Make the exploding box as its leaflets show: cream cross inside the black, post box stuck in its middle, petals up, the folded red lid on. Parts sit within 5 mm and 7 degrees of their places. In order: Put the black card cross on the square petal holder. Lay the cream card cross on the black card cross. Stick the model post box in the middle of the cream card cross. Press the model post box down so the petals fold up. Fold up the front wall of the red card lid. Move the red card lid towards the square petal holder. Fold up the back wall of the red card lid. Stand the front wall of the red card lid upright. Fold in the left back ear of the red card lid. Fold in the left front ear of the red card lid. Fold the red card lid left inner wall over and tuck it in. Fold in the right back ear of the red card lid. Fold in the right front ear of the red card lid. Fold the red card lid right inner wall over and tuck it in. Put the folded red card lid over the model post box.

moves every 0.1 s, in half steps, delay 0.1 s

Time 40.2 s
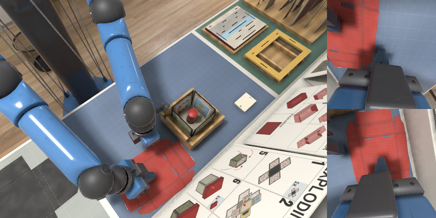C563 R485666278547587516557484419000e401592319 L481668307500600499443501582000e455597381

L513502482
L509502487
hold
hold
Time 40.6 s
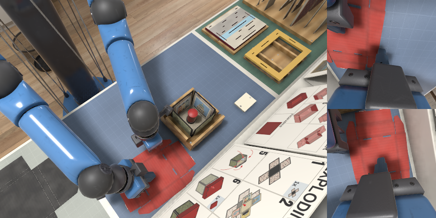C563 R485666278547587516556484419000e400593319 L482668305500600500443500582000e456595378

L504500493
L505498491
L505492491
L505484491
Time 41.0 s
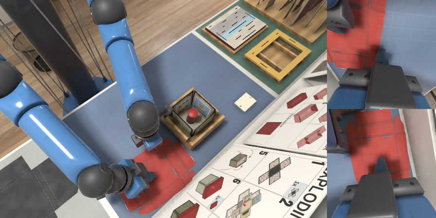C563 R485666278547587516556484419000e400593319 L482668305500600500443499582000e457595378

L506482490
L508484488
L510482485499500499500
L512482481
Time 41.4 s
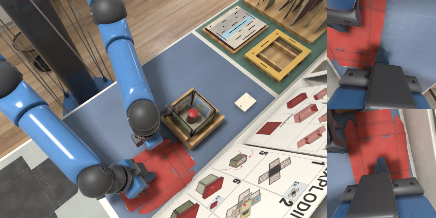C563 R485666278548587516556484419000e400593319 L483665304499600501443499582000e457594378

L514488478
L514496481
L517498478
L517502475
